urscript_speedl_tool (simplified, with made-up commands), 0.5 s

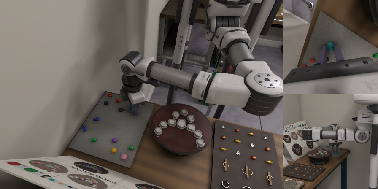R -29 568 483, 0 100 0, 40 0 -92, 23. Camera 590, 1 71 71, 100 -1 0

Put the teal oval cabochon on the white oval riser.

speedl(in_tool([0.028, 0.041, -0.095, 0.00, 0.00, -0.09]), a=5)
rq_move(209)
